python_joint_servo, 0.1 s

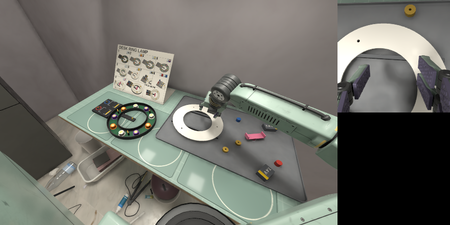R joints 56 105 -83 121 82 -67 -112, 746 90 87, 49 17 -85, 10 -98 -14, 66. Torso joints 585. Base. Head 28 43. Camera 229 39 520, 64 35 -68, 47 -88 0
arm.servo_j([0.979, 1.828, -1.450, 2.120, 1.434, -1.174, -1.959])
arm.gripper.move(0.066)
torso.move(0.585)
base.move(0.000, 0.000, 0.000)
head.move(0.495, 0.750)

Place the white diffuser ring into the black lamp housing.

arm.servo_j([1.077, 1.815, -1.463, 2.146, 1.394, -1.101, -2.327])
